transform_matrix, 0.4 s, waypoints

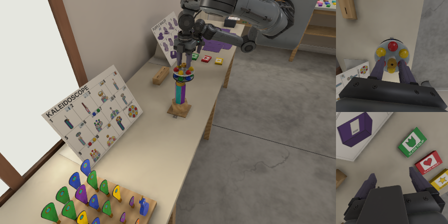R 479 -204 93, 16 -10 -98, -56 -83 -1, 94. L 387 282 272, 0 0 -100, -98 18 0, 40. Base. Camera 105 1159 778, 29 -68 -67, -92 -38 -1
right matrix: 0.813 -0.561 0.157 0.479 -0.553 -0.828 -0.095 -0.204 0.184 -0.010 -0.983 0.093; gripper: 0.094
left matrix: -0.175 -0.985 -0.002 0.387 -0.985 0.175 0.000 0.282 0.000 0.002 -1.000 0.272; gripper: 0.040
base: 0.000 0.000 0.000

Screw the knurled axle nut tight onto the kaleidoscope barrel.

left matrix: -0.177 -0.984 -0.002 0.387 -0.984 0.177 0.000 0.282 0.000 0.002 -1.000 0.282
